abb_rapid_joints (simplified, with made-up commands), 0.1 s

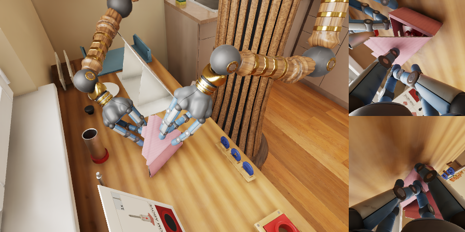R joints 65 49 -98 76 97 -66 -87, 641 -235 30, -1 69 -73, 0 73 69, 0, tips 0 27 161, 32 5 190, -1 36 190, -27 4 189. L joints 31 18 -68 105 20 -75 19, 649 -97 123, 40 -42 -81, -80 28 -54, 0, tips 0 -27 161, 30 -5 189, -1 -35 190, -32 -3 189. Torso joints 548. Base. Camera 1064 135 646, -64 -34 -69, -44 90 -4
T_ROB_R: MoveAbsJ [64.8,49.5,-98.1,75.9,96.6,-66.1,-87.0], v10, fine, tool0;
T_ROB_R: g_MoveTo 0.0;
T_ROB_R: Set_thumb [0.0,27.0,160.7];
T_ROB_R: Set_index [31.9,5.0,189.6];
T_ROB_R: Set_middle [-1.2,35.6,190.3];
T_ROB_R: Set_ring [-27.3,3.5,189.1];
T_ROB_L: MoveAbsJ [31.0,17.7,-68.3,105.0,19.7,-75.1,19.0], v10, fine, tool0;
T_ROB_L: g_MoveTo 0.0;
T_ROB_L: Set_thumb [0.0,-27.4,160.6];
T_ROB_L: Set_index [30.2,-5.5,189.5];
T_ROB_L: Set_middle [-0.6,-35.3,189.8];
T_ROB_L: Set_ring [-31.9,-3.4,189.3];
Set_torso [548.4];
Set_base [0.0,0.0,0.0];

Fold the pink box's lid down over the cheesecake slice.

T_ROB_R: Set_thumb [0.0,27.4,160.3];
T_ROB_R: Set_index [32.1,5.1,189.6];
T_ROB_R: Set_middle [-0.2,30.5,189.2];
T_ROB_R: Set_ring [-34.0,3.6,189.9];
T_ROB_L: MoveAbsJ [30.4,17.3,-68.4,104.0,19.1,-73.9,19.2], v80, fine, tool0;
T_ROB_L: Set_thumb [0.0,-28.8,159.2];
T_ROB_L: Set_index [32.7,-5.5,188.9];
T_ROB_L: Set_middle [-0.6,-34.2,190.0];
T_ROB_L: Set_ring [-31.8,-3.4,189.3];
